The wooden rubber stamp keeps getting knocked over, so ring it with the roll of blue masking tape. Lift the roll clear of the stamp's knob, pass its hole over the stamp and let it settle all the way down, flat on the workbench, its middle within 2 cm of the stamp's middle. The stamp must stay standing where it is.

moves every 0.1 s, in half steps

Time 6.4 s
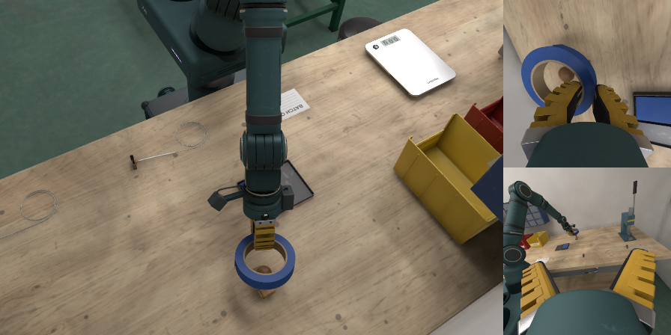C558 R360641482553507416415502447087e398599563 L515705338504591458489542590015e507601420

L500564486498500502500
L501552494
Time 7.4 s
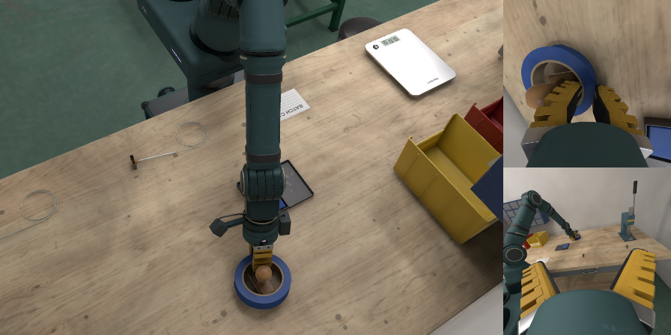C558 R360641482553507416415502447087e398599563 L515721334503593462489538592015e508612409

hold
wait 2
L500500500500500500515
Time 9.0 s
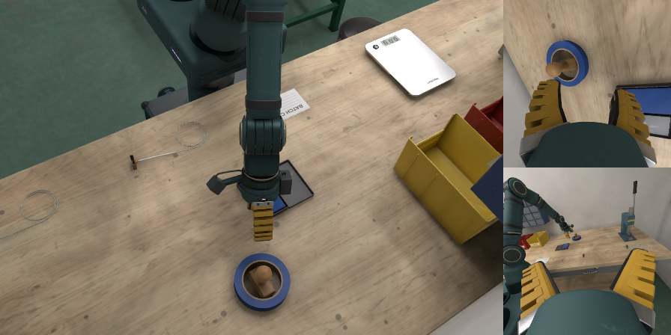C558 R360641482553507416416502447087e398599563 L513702346503592462489538592066e508597425

L497456528502500500521
L500486510
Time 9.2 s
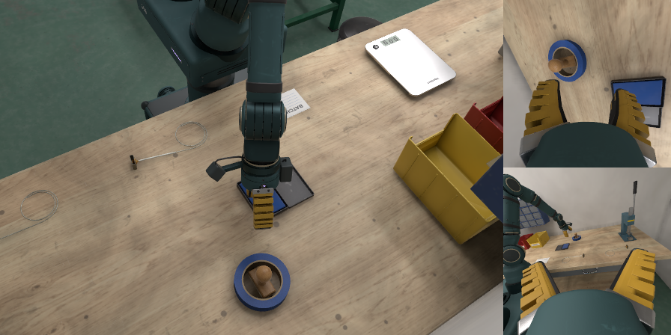C558 R360641482553507416416502447087e398599563 L513696350503593462489538592067e509594430

hold
hold
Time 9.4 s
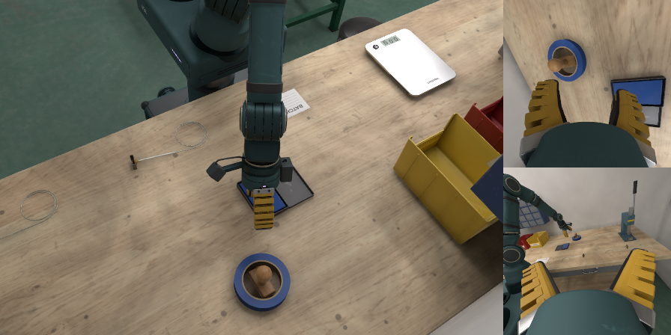C558 R360641482553507416416503447087e398599563 L513696350503593463489537592076e509594431

hold
hold
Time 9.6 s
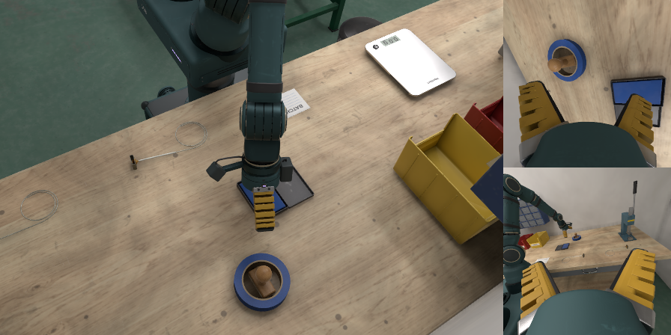C558 R360641482553507416416502447087e398599563 L513696350503593463489537592087e509594431

hold
hold
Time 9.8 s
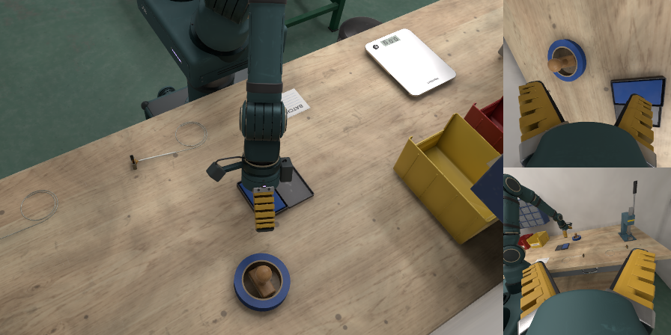C558 R360641482553507416415502447087e398599563 L513696350503593463489537592087e509594431

hold
hold
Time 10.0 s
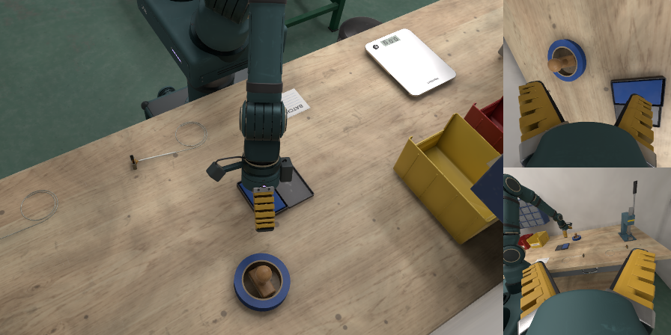C558 R360641482553507416415502447087e398599563 L513696350503593463489537592087e509594431

hold
hold
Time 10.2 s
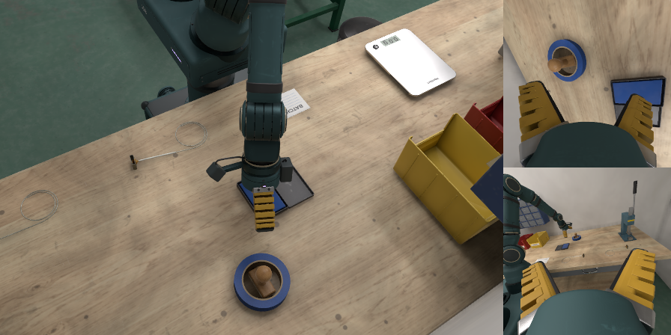C558 R360641482553507416415502447087e398599563 L513696350503593463489537592087e509594431

hold
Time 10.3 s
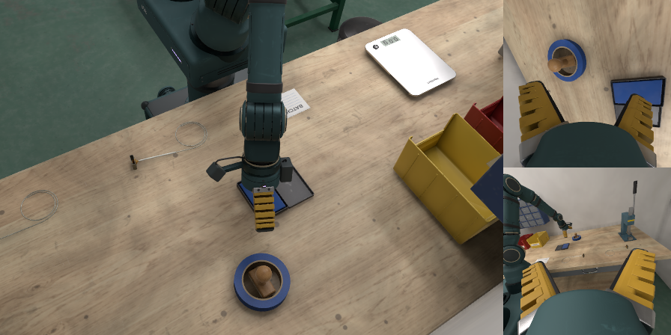C558 R360641482553507416415502447087e398599563 L513696350503593463489537592087e509594431

hold
hold
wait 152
done
